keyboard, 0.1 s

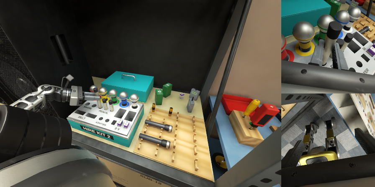R 276 177 -17, 0 100 0, 73 0 -68, 110. L -238 354 466, 82 40 40, 44 1 -90, 19. Base. Head 43 35. Camera 1343, 0 58 81, 100 0 0

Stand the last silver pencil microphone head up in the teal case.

L> f11 x19
